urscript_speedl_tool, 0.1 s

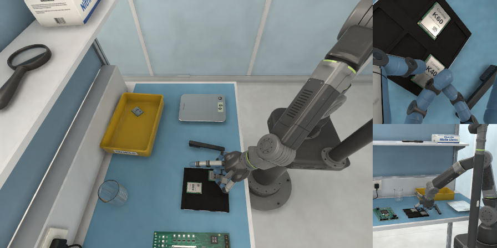R 65 667 229, -58 82 4, 8 1 100, 38, tips 0 -27 133, 115 0 129, 0 27 132, 20 0 120. Camera 1582, -6 82 57, 100 7 0

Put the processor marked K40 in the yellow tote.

speedl(in_tool([-0.005, 0.002, 0.020, 0.02, -0.09, 0.02]), a=5)
rq_move(191)
set_thumb([0.000, 0.000, 0.000])
set_index([0.000, 0.000, 0.000])
set_middle([0.000, 0.000, 0.000])
set_ring([0.003, 0.000, -0.014])
